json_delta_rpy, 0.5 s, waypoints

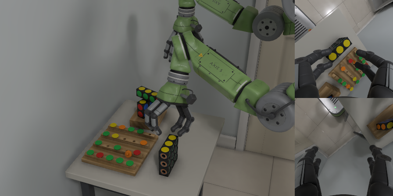R 460 -260 966, 0 0 -100, 65 76 0, 126, tips 18 -74 147, 18 74 147, -18 74 147, -18 -74 147. L 403 160 900, 9 39 -91, 66 66 35, 57, tips 18 36 136, 18 -37 137, -18 -37 137, -18 37 137. Base. Camera 156 949 1518, 31 -80 -52, -94 -35 -2

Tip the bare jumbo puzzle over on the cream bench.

{"right": {"position": {"x": -0.3, "y": 0.0, "z": 0.0}}, "left": {"position": {"x": -8.9, "y": -19.3, "z": -5.0}, "rotation": {"roll": 20.8, "pitch": 27.7, "yaw": -23.3}, "thumb": {"thumb_x": 0.0, "thumb_y": 0.2, "thumb_z": 0.4}, "index": {"index_x": 0.0, "index_y": 0.1, "index_z": 0.1}, "middle": {"middle_x": 0.0, "middle_y": -0.5, "middle_z": 0.3}, "ring": {"ring_x": 0.0, "ring_y": -0.1, "ring_z": 0.1}}, "base": {"forward": 0.1, "left": 0.4, "turn_left": 0.0}}
